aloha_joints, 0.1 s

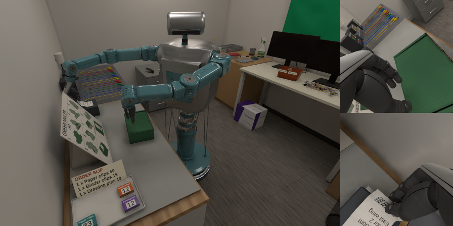R joints 92 61 -85 54 83 -75 23, 538 -551 931, -34 19 -92, 80 -45 -39, 0, tips 16 39 124, 22 49 125, 4 50 125. L joints 89 -5 -75 39 108 -84 -77, 527 -68 950, 0 0 -100, 48 88 0, 36, tips 15 -21 124, 21 -72 125, 4 -73 125. Torso joints 282. Base. Camera 1080 555 1493, -70 -47 -54, -55 84 -1
[1.557, -0.092, -1.305, 0.680, 1.885, -1.466, -1.345, 0.38, 0.015, -0.021, 0.124, 0.021, -0.072, 0.125, 0.004, -0.073, 0.125, 1.608, 1.070, -1.487, 0.944, 1.444, -1.307, 0.397, 0.00, 0.016, 0.039, 0.124, 0.022, 0.049, 0.125, 0.004, 0.050, 0.125, 0.282, 0.000, 0.000, 0.000]

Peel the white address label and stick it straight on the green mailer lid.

[1.557, -0.091, -1.305, 0.681, 1.885, -1.466, -1.345, 0.37, 0.015, -0.021, 0.125, 0.021, -0.072, 0.125, 0.004, -0.073, 0.125, 1.634, 1.107, -1.480, 1.023, 1.423, -1.340, 0.438, 0.00, 0.017, 0.055, 0.118, 0.020, 0.038, 0.121, 0.004, 0.046, 0.123, 0.282, 0.000, 0.000, 0.000]
